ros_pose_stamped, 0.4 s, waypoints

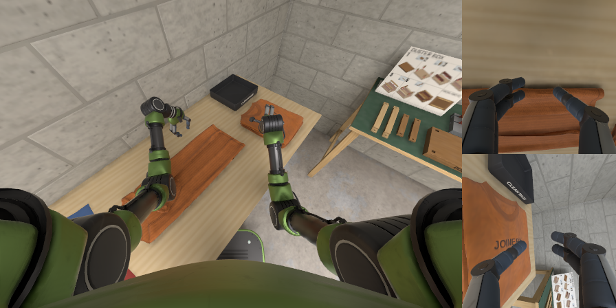R 723 -189 180, 95 -18 -25, 22 -17 96, 39, tips 0 -29 146, 12 27 147, -12 28 147. L 679 271 89, 5 -6 -100, 72 -69 7, 44, tips 0 31 146, 12 -30 146, -12 -30 147. Base. Head 0 58. Camera 104 1 761, 53 0 -85, 0 -100 0
right_pose: {position: {x: 0.7230, y: -0.1893, z: 0.1802}, orientation: {x: 0.640, y: 0.464, z: 0.420, w: 0.446}}
right_gripper: {position: 0.0394}
right_thumb: {thumb_x: 0.0000, thumb_y: -0.0288, thumb_z: 0.1458}
right_index: {index_x: 0.0115, index_y: 0.0274, index_z: 0.1469}
right_middle: {middle_x: -0.0115, middle_y: 0.0279, middle_z: 0.1469}
left_pose: {position: {x: 0.6793, y: 0.2711, z: 0.0890}, orientation: {x: 0.919, y: 0.391, z: 0.010, w: 0.036}}
left_gripper: {position: 0.0439}
left_thumb: {thumb_x: 0.0000, thumb_y: 0.0312, thumb_z: 0.1458}
left_index: {index_x: 0.0115, index_y: -0.0301, index_z: 0.1464}
left_middle: {middle_x: -0.0115, middle_y: -0.0295, middle_z: 0.1467}
base: {forward: 0.0000, left: 0.0000, turn_left: 0.000}
head: {pan: 0.000, tilt: 1.011}

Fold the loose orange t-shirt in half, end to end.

right_pose: {position: {x: 0.7375, y: -0.1328, z: 0.1673}, orientation: {x: 0.469, y: 0.653, z: 0.396, w: 0.444}}
right_gripper: {position: 0.0392}
right_thumb: {thumb_x: 0.0000, thumb_y: -0.0285, thumb_z: 0.1457}
right_index: {index_x: 0.0115, index_y: 0.0276, index_z: 0.1469}
right_middle: {middle_x: -0.0115, middle_y: 0.0281, middle_z: 0.1468}
left_pose: {position: {x: 0.6995, y: 0.2459, z: 0.0807}, orientation: {x: 0.914, y: 0.406, z: 0.001, w: 0.027}}
left_gripper: {position: 0.0442}
left_thumb: {thumb_x: 0.0000, thumb_y: 0.0310, thumb_z: 0.1457}
left_index: {index_x: 0.0115, index_y: -0.0299, index_z: 0.1464}
left_middle: {middle_x: -0.0115, middle_y: -0.0294, middle_z: 0.1466}
base: {forward: 0.0000, left: -0.0001, turn_left: 0.000}
